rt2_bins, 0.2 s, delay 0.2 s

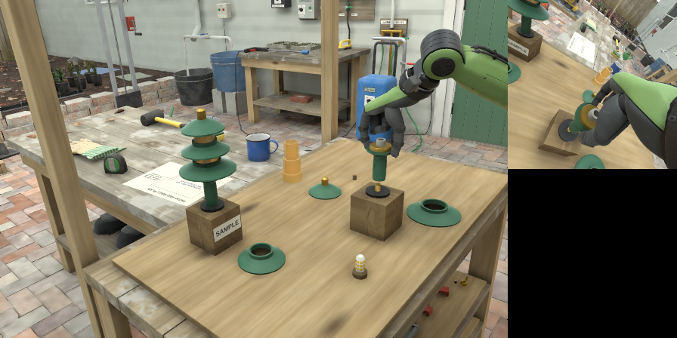R 439 -306 210, 0 0 -100, 81 -58 0, 35, tips 15 13 124, 16 79 125, 6 45 63, -10 43 56. Base. Camera 447 569 546, 27 -87 -40, -96 -27 -7

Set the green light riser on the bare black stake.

0 129 129 125 128 128 130 204 128 128 128 128 128 128 128 128 128 128 128 128 128 128 128
